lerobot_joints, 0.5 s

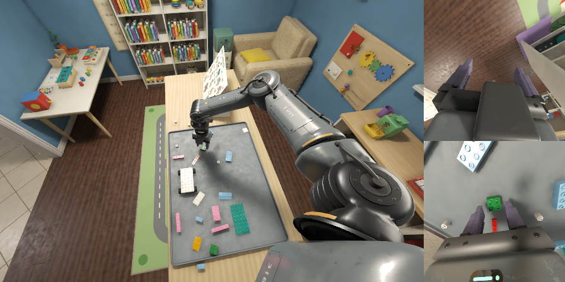R joints 81 47 -119 73 -54 4 12, 510 -409 53, 0 0 -100, -96 -28 0, 48. L joints -12 109 -51 105 -25 5 101, 207 611 98, 0 0 -100, 0 -100 0, 94. Torso joints 563. Base. Head -55 58. Camera 200 -57 832, 31 -44 -85, -82 -58 0
{"right_j1.pos": 81.5, "right_j2.pos": 47.1, "right_j3.pos": -119.4, "right_j4.pos": 72.9, "right_j5.pos": -54.2, "right_j6.pos": 4.5, "right_j7.pos": 12.3, "right_grip.pos": 51, "left_j1.pos": -11.6, "left_j2.pos": 108.9, "left_j3.pos": -51.1, "left_j4.pos": 105.1, "left_j5.pos": -25.3, "left_j6.pos": 4.9, "left_j7.pos": 100.7, "left_grip.pos": 100, "t1.pos": 562.7, "forward.pos": 0.0, "left.pos": 0.0, "turn_left.pos": 0.0, "pan.pos": -54.9, "tilt.pos": 57.7}

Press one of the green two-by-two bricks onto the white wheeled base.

{"right_j1.pos": 79.4, "right_j2.pos": 45.8, "right_j3.pos": -119.4, "right_j4.pos": 70.3, "right_j5.pos": -52.6, "right_j6.pos": 4.8, "right_j7.pos": 11.6, "right_grip.pos": 51, "left_j1.pos": -11.6, "left_j2.pos": 108.9, "left_j3.pos": -51.1, "left_j4.pos": 105.1, "left_j5.pos": -25.3, "left_j6.pos": 4.9, "left_j7.pos": 100.7, "left_grip.pos": 100, "t1.pos": 562.6, "forward.pos": -0.1, "left.pos": -0.1, "turn_left.pos": 0.0, "pan.pos": -54.9, "tilt.pos": 57.7}
